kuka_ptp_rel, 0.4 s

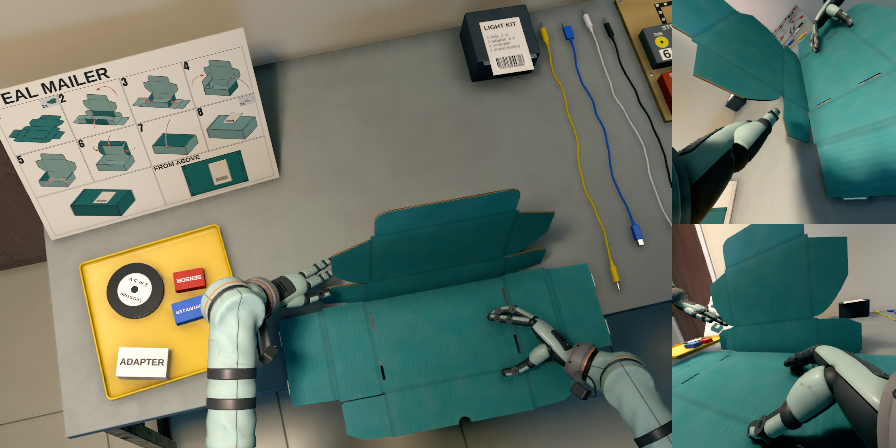R joints 1 18 -12 97 84 -43 13, 431 -117 813, 8 84 -53, 99 -1 13, 81, tips 16 -5 104, 18 89 104, 4 93 105. L joints 41 27 -11 71 84 -92 -23, 571 212 870, 4 5 -100, -47 88 2, 23, tips 46 -87 62, 22 -118 85, 4 -127 88. Torso joints 285. Base. Camera 219 216 2143, 34 -8 -94, -23 -97 0

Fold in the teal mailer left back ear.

R: GRIP(80.5)
R: SET_thumb({thumb_x -1.2, thumb_y 0.4, thumb_z -0.4})
R: SET_middle({middle_x 0.0, middle_y -3.9, middle_z 0.3})
L: PTP_REL {A1 -0.02, A2 0.01, A3 -0.01, A4 0.06, A5 0.00, A6 -0.01, A7 0.03}
L: GRIP(28.2)
L: SET_thumb({thumb_x 10.1, thumb_y 6.1, thumb_z 2.1})
L: SET_middle({middle_x 0.0, middle_y -1.5, middle_z -0.6})
